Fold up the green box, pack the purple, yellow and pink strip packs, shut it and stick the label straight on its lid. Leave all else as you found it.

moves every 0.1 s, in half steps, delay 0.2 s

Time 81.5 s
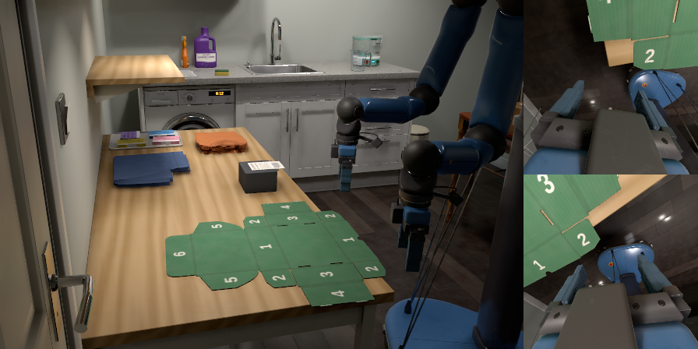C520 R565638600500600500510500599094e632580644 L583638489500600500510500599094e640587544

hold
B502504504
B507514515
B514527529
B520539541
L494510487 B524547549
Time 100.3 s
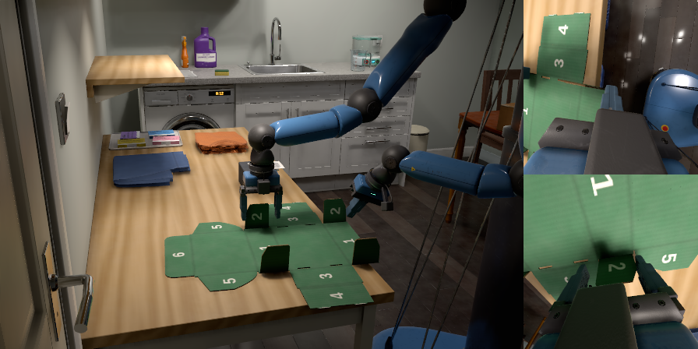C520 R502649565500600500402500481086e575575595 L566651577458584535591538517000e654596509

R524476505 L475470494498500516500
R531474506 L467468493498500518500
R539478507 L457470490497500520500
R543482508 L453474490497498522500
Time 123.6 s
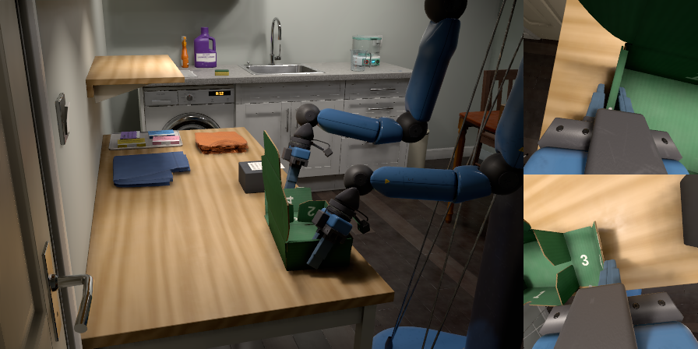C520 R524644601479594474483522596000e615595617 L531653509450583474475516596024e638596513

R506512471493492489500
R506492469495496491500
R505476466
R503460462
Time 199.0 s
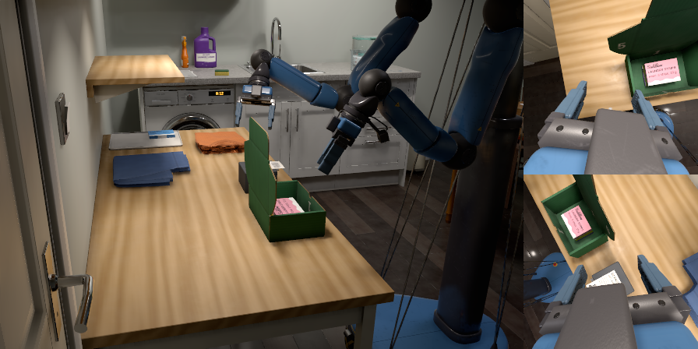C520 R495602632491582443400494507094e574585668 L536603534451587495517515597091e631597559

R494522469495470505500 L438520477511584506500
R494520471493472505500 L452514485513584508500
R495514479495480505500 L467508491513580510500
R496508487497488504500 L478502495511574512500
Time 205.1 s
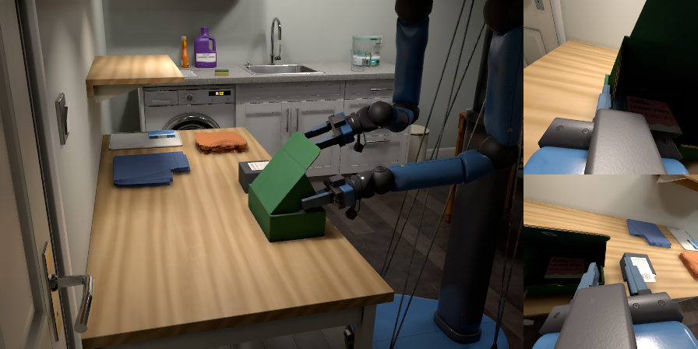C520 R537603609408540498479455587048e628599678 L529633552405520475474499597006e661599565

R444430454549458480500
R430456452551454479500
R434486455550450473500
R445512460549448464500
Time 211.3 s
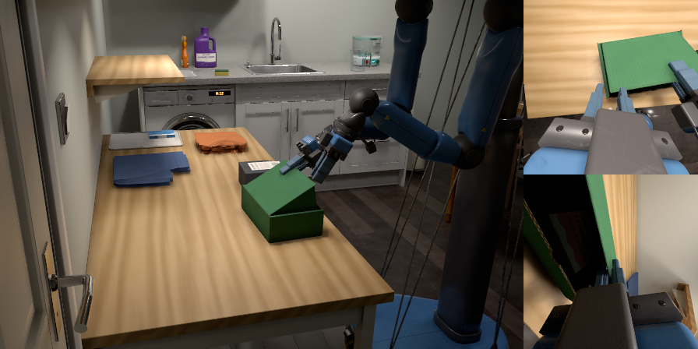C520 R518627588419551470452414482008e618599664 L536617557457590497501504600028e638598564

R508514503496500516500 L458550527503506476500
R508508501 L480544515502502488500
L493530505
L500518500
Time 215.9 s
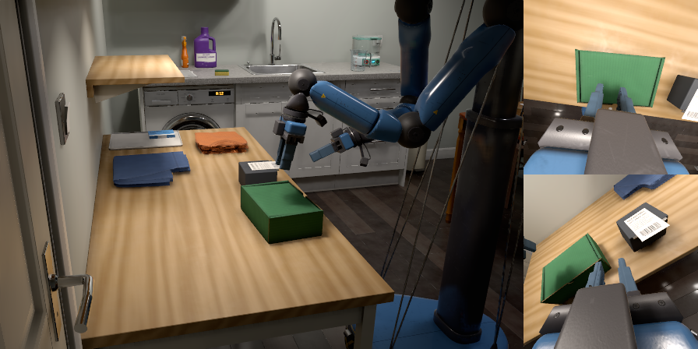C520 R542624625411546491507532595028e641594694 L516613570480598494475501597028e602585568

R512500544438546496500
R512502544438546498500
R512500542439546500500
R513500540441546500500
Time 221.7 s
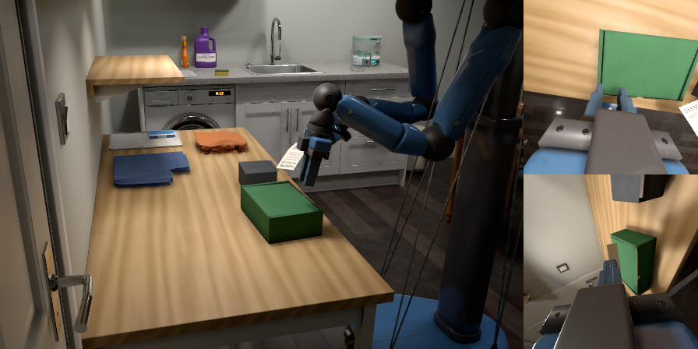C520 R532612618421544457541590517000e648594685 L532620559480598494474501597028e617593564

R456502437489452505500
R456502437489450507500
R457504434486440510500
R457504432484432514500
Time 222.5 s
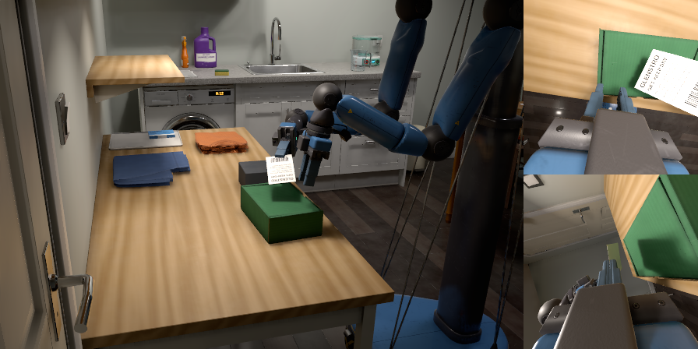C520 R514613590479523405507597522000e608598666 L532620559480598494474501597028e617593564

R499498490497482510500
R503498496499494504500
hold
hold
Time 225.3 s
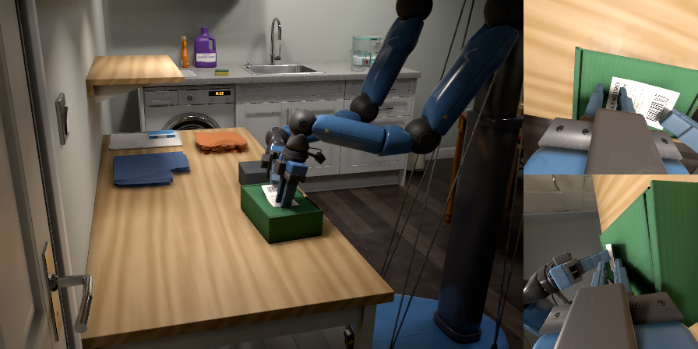C520 R512633585497533406488593534016e588592660 L517638562480598494467499594028e608588565

R498494512498498498500
R497490524 L500506498
R497486536498500500500 L500494498
R499482548496500499500 L497480510
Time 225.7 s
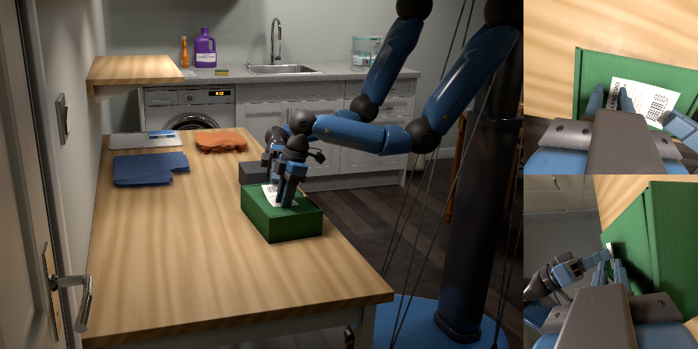C520 R513632587498533406488594533016e588592661 L517638562480598494467499594028e608588565

R502476559490500497500 L490466531
R508474560488500496500 L482468554
R515480553490500497500 L476480573
R525482554490500497500 L476498571
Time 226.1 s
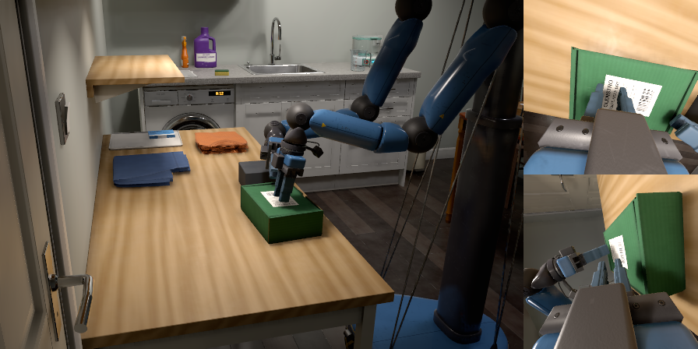C520 R512628598498528404490595528016e590593664 L515634566480598493466500594028e606588566

R535478567487500494500 L483512550
R537478568487500494500 L492522527
R531482555490500497500 L497530510
R519488535494498499500 L500530502
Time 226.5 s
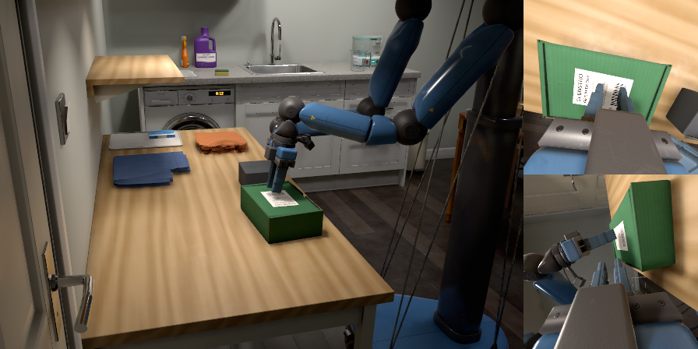C520 R518623612499520402493598520016e596595669 L511634579481598493466500594028e601584572

R508494513 L500522500
L500514500
hold
hold
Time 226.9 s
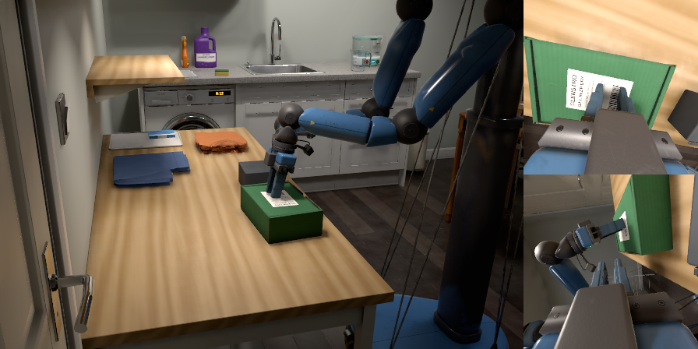C520 R522621618499517401494598517016e600596671 L510638580480598493466500594028e601584572

hold
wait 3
R496502499
R494502501
hold
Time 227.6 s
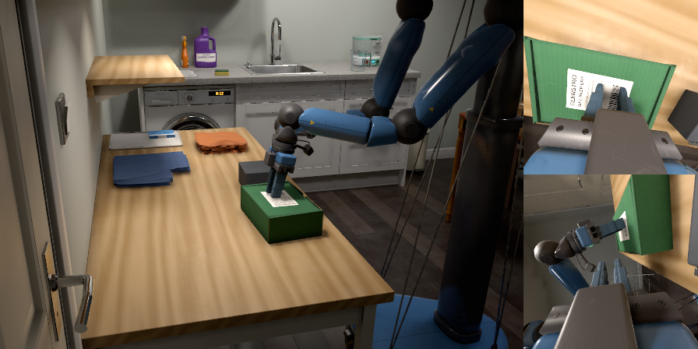C520 R522621618500517401494598517016e600596671 L510638580480598493466500594028e601584572

R496502499
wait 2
R498500500500500500540 L500496498500500500532
R498500500500500500540 L503474492
R498500500500500500540 L507450475
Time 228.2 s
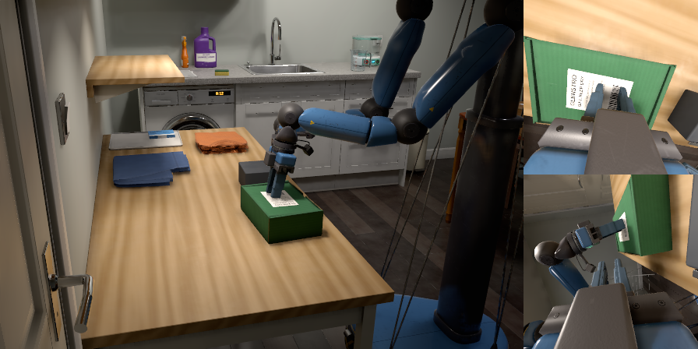C520 R522621618500517401494598517016e600596671 L510638580480598493466500594028e601584572

R502500500500500500540 L516438456
R502498500500500500527 L524436441
L526440431
R500500498 L524446427
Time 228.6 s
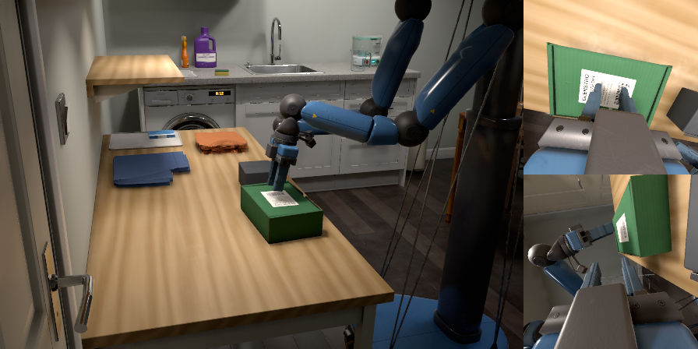C520 R521621618500517401494598517047e600596671 L512629575480598493466500594041e602585570

L524448431
L520458444
L514470459
L507484479
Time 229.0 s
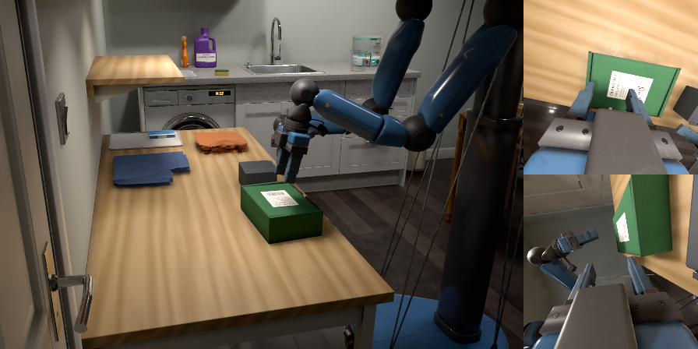C520 R521621618500517401494598517060e600596671 L518617559480598493467500594060e605587565

hold
L500498500
hold
hold
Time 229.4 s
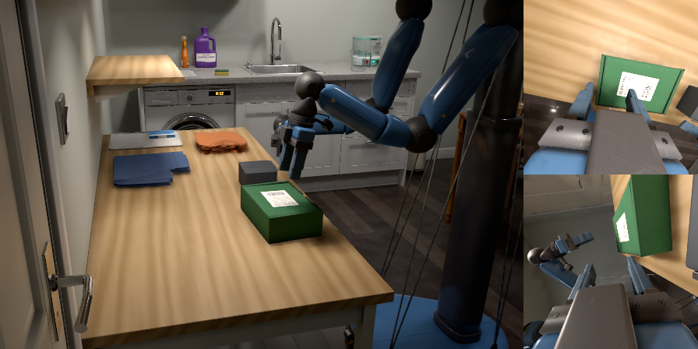C520 R521621618500517401494598517060e600596671 L520613554480598493466500594060e605587562

hold
R504498501
hold
hold
hold
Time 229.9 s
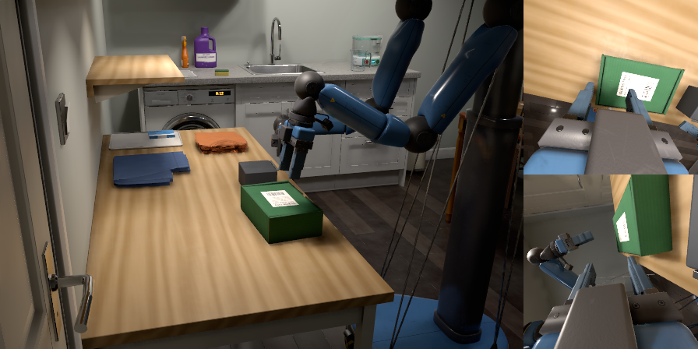C520 R522621618500517401494598517060e600596671 L520613554480598493466500594060e605587562

hold
hold
hold
hold
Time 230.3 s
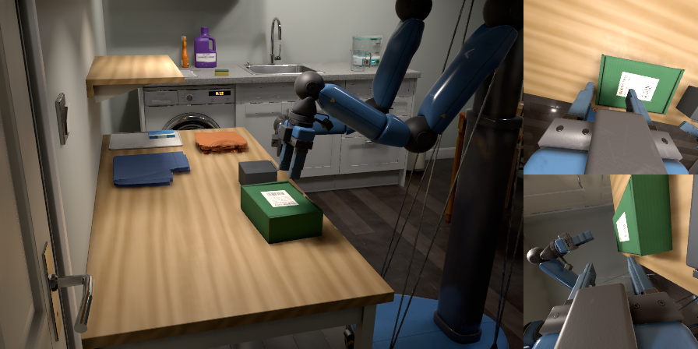C520 R522621618500517401494598517060e600596671 L520613554480598493466500594060e605587562

hold
hold
hold
hold
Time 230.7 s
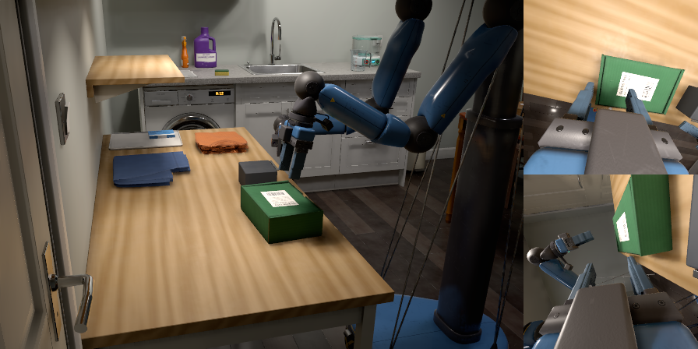C520 R522621618500517401494598517060e600596671 L520613554480598493466500594060e605587562

done
